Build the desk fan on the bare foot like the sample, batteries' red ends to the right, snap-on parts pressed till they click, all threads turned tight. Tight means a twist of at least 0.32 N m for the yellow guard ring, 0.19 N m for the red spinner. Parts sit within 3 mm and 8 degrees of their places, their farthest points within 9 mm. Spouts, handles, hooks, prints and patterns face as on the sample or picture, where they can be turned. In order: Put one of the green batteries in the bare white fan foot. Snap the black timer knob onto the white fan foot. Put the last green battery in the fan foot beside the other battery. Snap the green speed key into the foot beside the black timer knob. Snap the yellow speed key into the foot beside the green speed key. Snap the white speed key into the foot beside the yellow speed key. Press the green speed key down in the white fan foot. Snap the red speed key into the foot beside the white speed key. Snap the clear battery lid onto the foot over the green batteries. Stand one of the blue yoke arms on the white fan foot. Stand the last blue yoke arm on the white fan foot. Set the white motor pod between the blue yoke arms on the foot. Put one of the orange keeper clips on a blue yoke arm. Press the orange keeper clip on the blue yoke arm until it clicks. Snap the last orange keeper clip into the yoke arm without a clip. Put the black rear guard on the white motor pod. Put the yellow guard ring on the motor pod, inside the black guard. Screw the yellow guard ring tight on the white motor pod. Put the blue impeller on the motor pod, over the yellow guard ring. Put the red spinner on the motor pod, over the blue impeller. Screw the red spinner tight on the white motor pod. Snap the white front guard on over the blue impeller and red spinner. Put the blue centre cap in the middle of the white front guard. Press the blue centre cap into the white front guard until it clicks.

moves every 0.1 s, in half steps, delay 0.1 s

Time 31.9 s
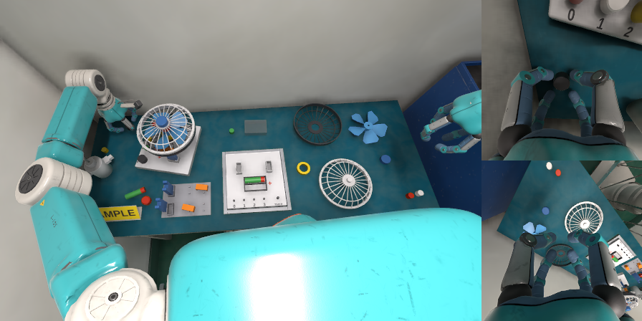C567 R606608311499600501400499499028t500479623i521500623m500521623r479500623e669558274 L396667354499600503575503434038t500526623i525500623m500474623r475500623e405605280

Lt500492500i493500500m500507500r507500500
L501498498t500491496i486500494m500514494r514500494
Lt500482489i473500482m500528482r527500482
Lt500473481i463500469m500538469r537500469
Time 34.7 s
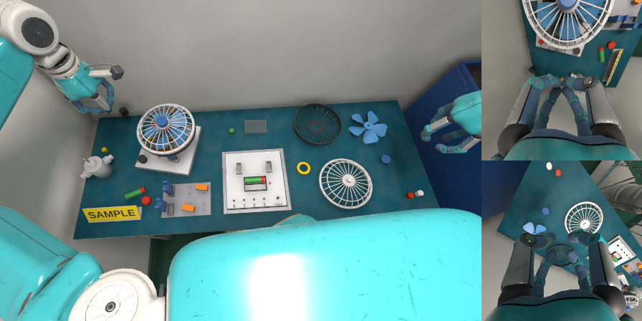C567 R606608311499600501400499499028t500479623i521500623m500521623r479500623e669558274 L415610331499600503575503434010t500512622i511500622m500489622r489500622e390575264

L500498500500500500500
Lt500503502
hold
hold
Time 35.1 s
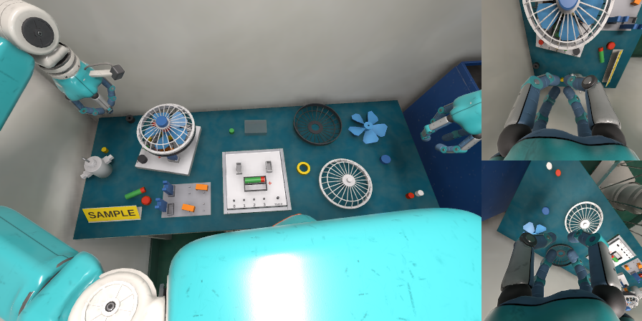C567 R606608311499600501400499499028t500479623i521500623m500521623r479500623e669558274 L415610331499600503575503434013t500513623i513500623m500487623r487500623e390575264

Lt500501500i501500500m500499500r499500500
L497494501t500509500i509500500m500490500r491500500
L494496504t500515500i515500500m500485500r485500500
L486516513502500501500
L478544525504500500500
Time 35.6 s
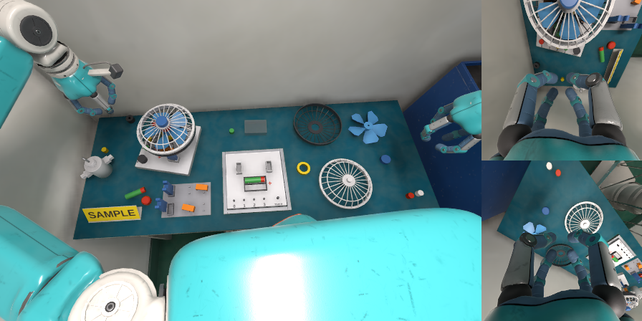C567 R606608311499600501400499499028t500479623i521500623m500521623r479500623e669558274 L415609332499600503575503434029t500522623i520500623m500480623r480500623e390575265

L469572534511500501500
L463590542517500502500
L460600543521500502500
L459604544526500502500
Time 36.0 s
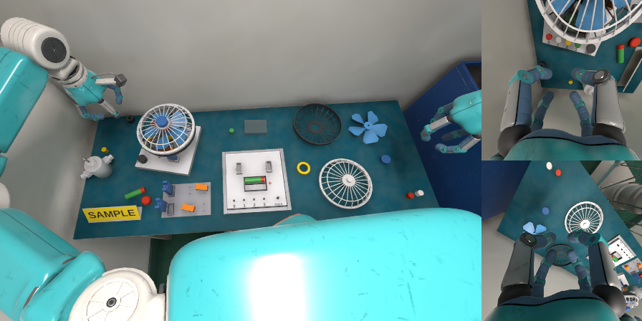C567 R606608311499600501400499499028t500479623i521500623m500521623r479500623e669558274 L410621338499600508575506435043t500529623i528500623m500472623r472500623e390582265

L459606544526500502500
L459602544522500500500
L464592540515500501500
L472578533511500501500
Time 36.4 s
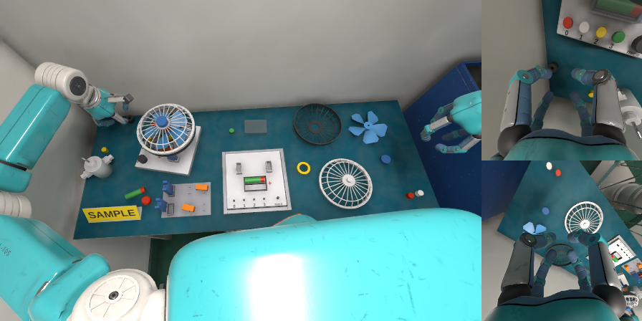C567 R606608311499600501400499499028t500479623i521500623m500521623r479500623e669558274 L400647349498596527575519437044t500529623i529500623m500472623r471500623e390593263

L484556523e513522518
L492532512e510512516
L497512505
hold
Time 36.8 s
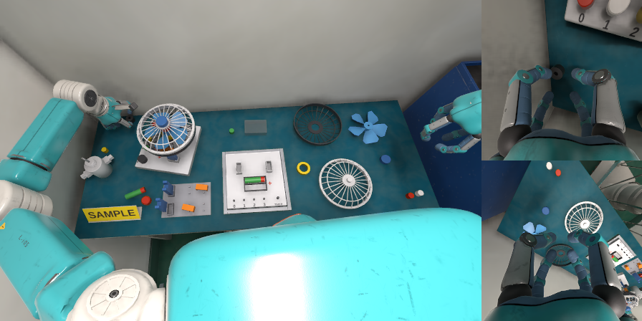C567 R606608311499600501400499499028t500479623i521500623m500521623r479500623e669558274 L396660355498595531575522438044t500529623i529500623m500472623r471500623e393599266

hold
hold
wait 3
L500504500
L501512503
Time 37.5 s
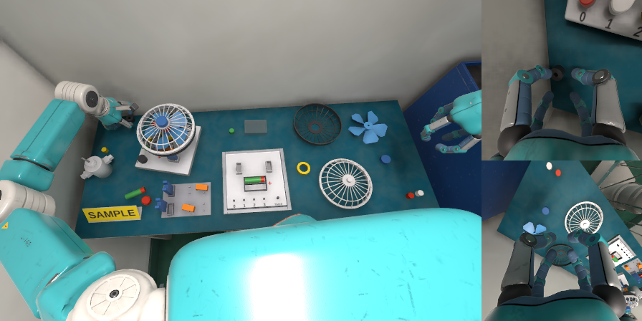C567 R606608311499600501400499499028t500479623i521500623m500521623r479500623e669558274 L396661355498595531575522438044t500529623i529500623m500472623r471500623e393600266

L501524507499502502500
L500530509
L500524509
L499516506t500496500i497500500m500503500r503500500
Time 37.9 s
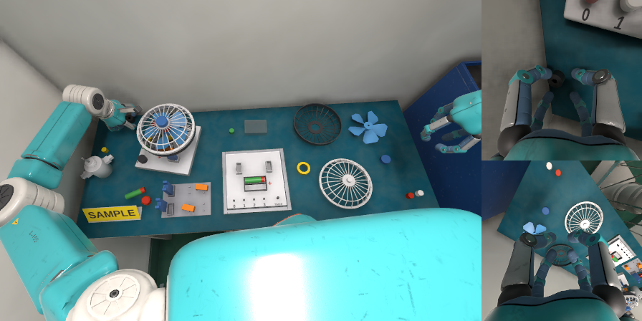C567 R606608311499600501400499499028t500479623i521500623m500521623r479500623e669558274 L396666357498595531575522437044t500529623i529500623m500472623r471500623e395603268

L500506504t500494498i491500497m500509497r509500497
L500500504t500497500i497500500m500503500r503500500
L500498504t500493498i490500497m500510497r510500497
Lt500488495i482500492m500517492r517500492
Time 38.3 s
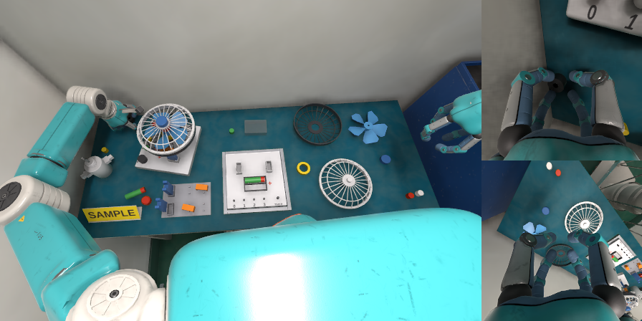C567 R606608311499600501400499499028t500479623i521500623m500521623r479500623e669558274 L396668358498595531575522437034t500524622i524500622m500477622r476500622e397604270

L502496496t500481490i473500485m500527485r526500485
L500498491t500489495i481500490m500519490r516500492
L501500485t500496498i488500494m500512494r510500495
L502500479496500500500t500503501i496500499m500503499r501500500
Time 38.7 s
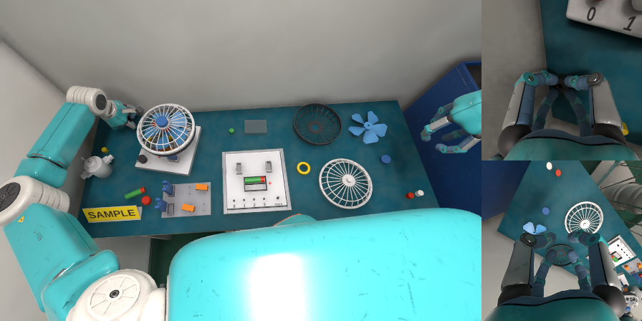C567 R606608311499600501400499499028t500479623i521500623m500521623r479500623e669558274 L396668358498595531574523437019t500515619i517500620m500483620r485500619e397604270

L503498477489500499500i497500499
L504500479483500498500t500502501r500500501
L504500484479500498500t500500501i496500498m500504498r502500499
L503500486476500499500t500499500i495500498m500505498r504500498
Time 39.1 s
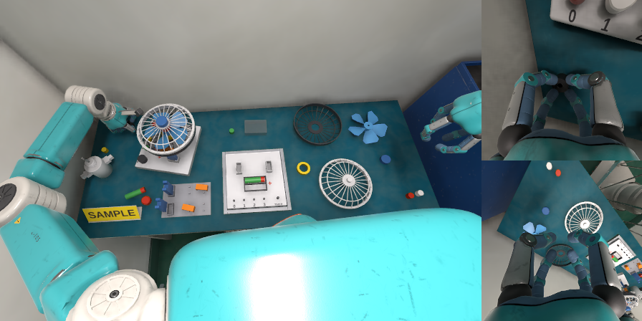C567 R606608311499600501400499499028t500479623i521500623m500521623r479500623e669558274 L397668353498597523575517436022t500518620i517500620m500483620r484500620e396603269

L502502487474500498500r504500498
L502502487474500498500i497500500m500503499r502500499
L503504486479500498500t500501500i498500500m500502500r501500500
L504506484483500498500t500499501i496500500m500504500r502500500
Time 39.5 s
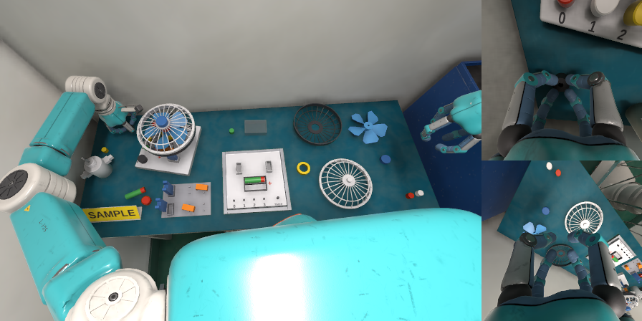C567 R606608311499600501400499499028t500479623i521500623m500521623r479500623e669558274 L397667351499600506575505434020t500517620i516500619m500484620r485500619e400602275

L501506485487500500500i497500500m500503500
L502506487t500509503i512500504m500489504r487500504
Li514500504m500486504r485500504
Li515500504m500485504r489500503
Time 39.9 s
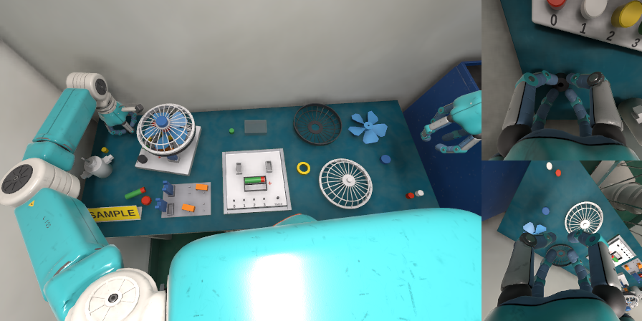C567 R606608311499600501400499499028t500479623i521500623m500521623r479500623e669558274 L397667349499600500575501434028t500522622i520500621m500480622r480500622e401601278

Li507500501m500493501r497500500
Li499500500m500500499
L501496503m500503499r501500500
L499498506
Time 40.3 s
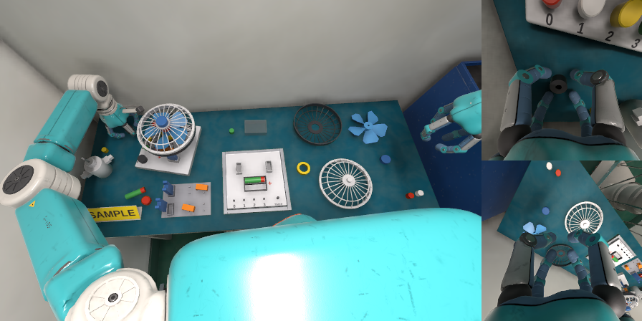C567 R606608311499600501400499499028t500479623i521500623m500521623r479500623e669558274 L397668349499600499575500434042t500526623i529500624m500471623r474500623e401602278

Lm500502500
hold
Li499500500
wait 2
L500496500t500497499i496500499m500503499r503500499
L500496500501498498500t500491497i488500496m500512496r512500496
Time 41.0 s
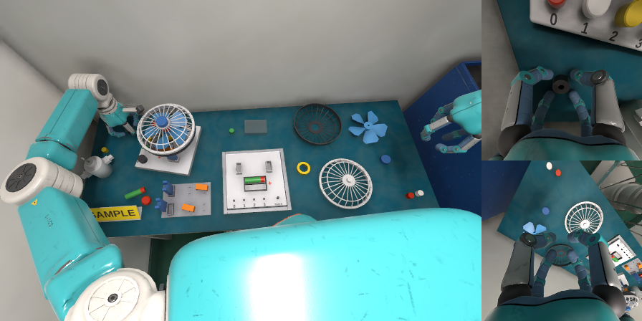C567 R606608311499600501400499499028t500479623i521500623m500521623r479500623e669558274 L397668350499600499575500434039t500526623i526500623m500474623r474500623e402602279

L500496500t500493500i492500500m500507500r507500500
Lt500494500i494500500m500506500r506500500
Lt500489495i483500491m500516492r516500492
Lt500479486i469500477m500530478r531500478
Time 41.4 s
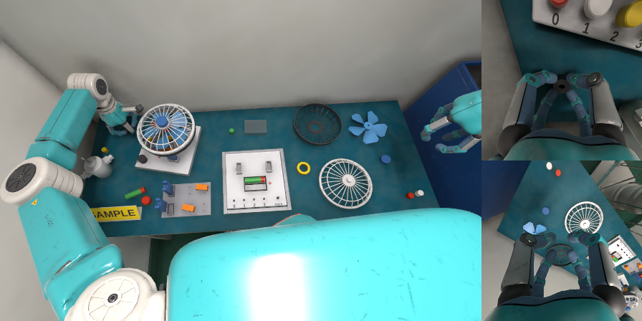C567 R606608311499600501400499499028t500479623i521500623m500521623r479500623e669558274 L397668350500600500575500434023t500518622i518500623m500482622r482500622e402602279

Lt500474480i464500467m500536469r536500468
Lt500476482i465500470m500534472r535500470
Li466500471
Lr534500471
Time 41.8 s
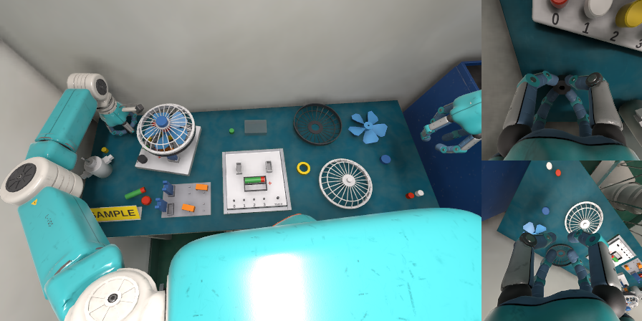C567 R606608311499600501400499499028t500479623i521500623m500521623r479500623e669558274 L397668350500600500575500434018t500516620i515500620m500484620r484500620e402602279

hold
hold
R493496501t500494500i505500500m500505500r495500500 L501484498
R483494503 L501468498
R468490506500498504500t500496500 L500442500
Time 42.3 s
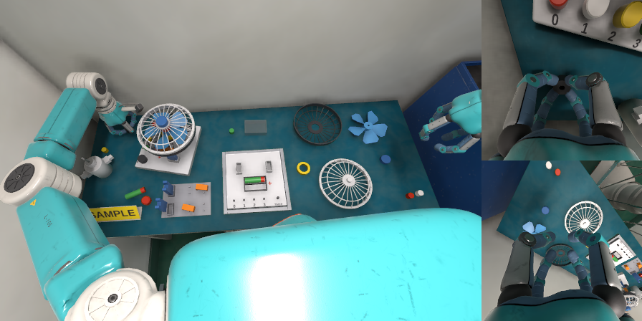C567 R605608311499600501400499499033t500476623i523500623m500523623r477500623e669558275 L397666350500600499575500434018t500516620i515500620m500484620r484500620e402602278

R453486508498496508500 L500420500499502497500
R442484509497494514500 L504396497500504491500
R436484512499490520500 L514388494501506485500e483448489
R436484512500488527500 L535392484506508476500
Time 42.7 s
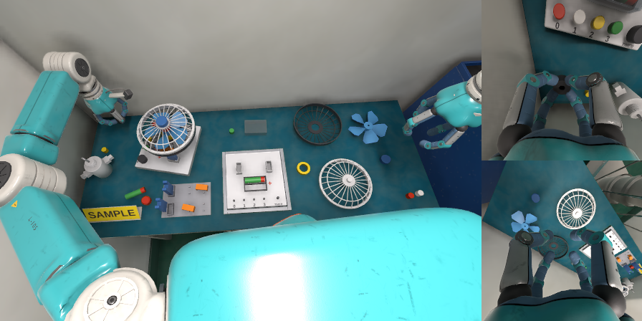C567 R594605313491600499400491495039t500474623i526500623m500526623r474500623e666561284 L398648350504600500574497433018t500516620i515500620m500484620r484500620e399595278

R438484511500486531500 L557402475506510467500
R441484510499486533500 L575420467507512461500
R443486511500486536500 L585434465509514455500
R447486511502486537500 L588444464514516451500
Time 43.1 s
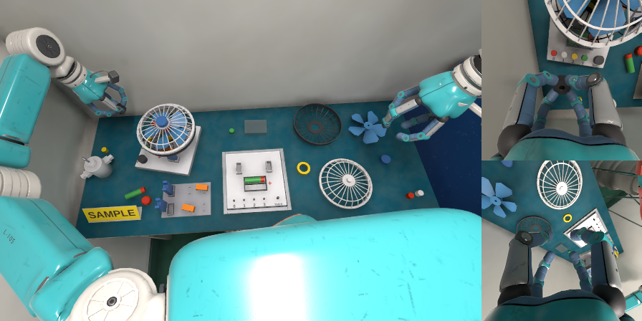C567 R581602316469595497406469485039t500474623i526500623m500526623r474500623e663564290 L412629344529596503566483427018t500516620i515500620m500484620r484500620e395588272

R450486510502484537500 L588448464515516449500
R451488509503484538500 L585452465516514447500
R453488510504486540500e504522500 L584454467516514446500
R453488510504488540500e504524502 L585454465518514446500
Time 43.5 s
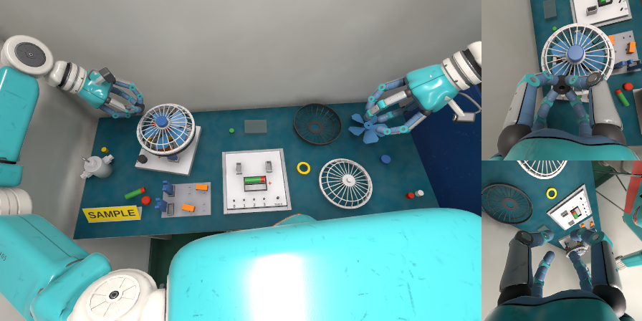C567 R569600319445583493420445474039t500474623i526500623m500526623r474500623e663568292 L431618337563578508548469418018t500516620i515500620m500484620r484500620e390592264

R453488510505488538500 L588454464520512447500
R453490510508488538500 L587454466522510448500
R453490508508490538500 L589454467524508449500e503552472
R451488509509490540500 L592452464523506451500
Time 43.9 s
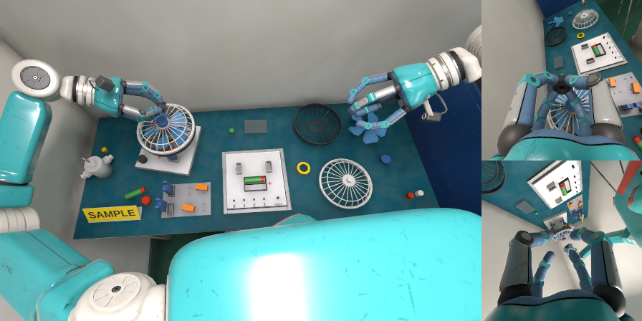C567 R558597321424565491442427465039t500474623i526500623m500526623r474500623e662575294 L450608330588547511528468410018t500516620i515500620m500484620r484500620e389601257

R451488509509490540500 L595452463521506455500
R451490509510492539500 L597456468519504458500
R449490508510494539500 L603458474517502462500
R447490507510494539500e471564521 L611466480513502471500
